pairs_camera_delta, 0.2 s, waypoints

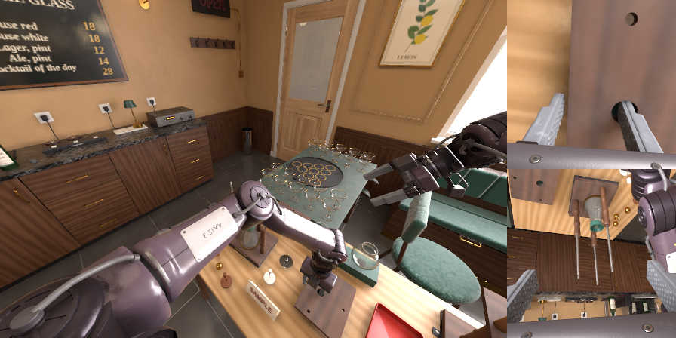R 344 54 489, -66 46 59, -35 51 -78, 110. L 226 448 647, 0 84 55, 75 36 -56, 54. Base. Head 30 33. Camera 767, 0 -84 -55

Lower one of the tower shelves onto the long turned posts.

R: position x=+0 y=+0 z=+0 rotation rx=-0.1 ry=+0.0 rz=-0.1 | L: position x=+0 y=+0 z=+0 rotation rx=+0.0 ry=+0.0 rz=-0.1 grip=-40 | base forward=+0 left=+0 turn_left=+0.0 | head pan=+0.0 tilt=+0.1
